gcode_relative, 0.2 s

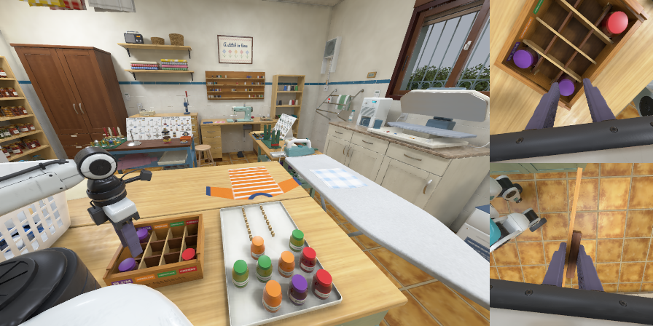R 338 -300 296, 0 -1 -100, 73 -69 0, 19. L 130 518 138, 0 0 -100, 21 -98 0, 44. Base. Head 46 25. Camera 134 66 543, 64 65 -42, 72 -70 0

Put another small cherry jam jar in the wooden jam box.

T1 G91 G1 X0.0 Y0.0 Z0.0 A0.0 B0.0 C0.0 S0.0
T2 G91 G1 X34.9 Y-30.5 Z1.9
